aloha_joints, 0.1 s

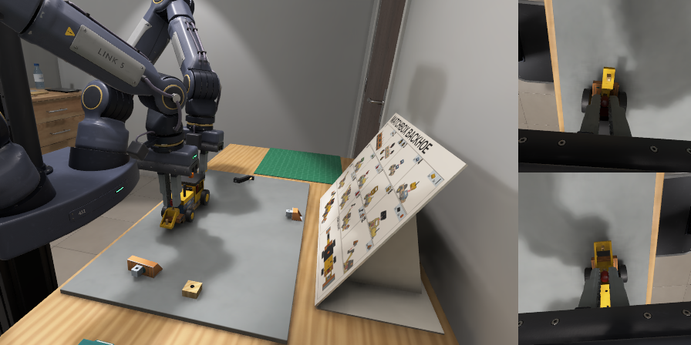R joints 10 37 39 112 -45 54 -33, 400 -74 75, 0 10 -99, -100 0 0, 10. L joints -8 32 18 111 -31 48 -44, 400 67 77, 0 -10 -99, 100 0 0, 11. Torso joints 464. Base. Camera 686 -622 369, -17 92 -35, 98 21 7
[-0.132, 0.564, 0.308, 1.945, -0.538, 0.835, -0.770, 0.10, 0.171, 0.643, 0.686, 1.957, -0.790, 0.949, -0.572, 0.10, 0.464, 0.000, 0.000, 0.000]

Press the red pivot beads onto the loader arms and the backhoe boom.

[-0.134, 0.569, 0.300, 1.956, -0.552, 0.809, -0.762, 0.00, 0.171, 0.651, 0.677, 1.961, -0.799, 0.937, -0.568, 0.00, 0.464, 0.000, 0.000, 0.000]
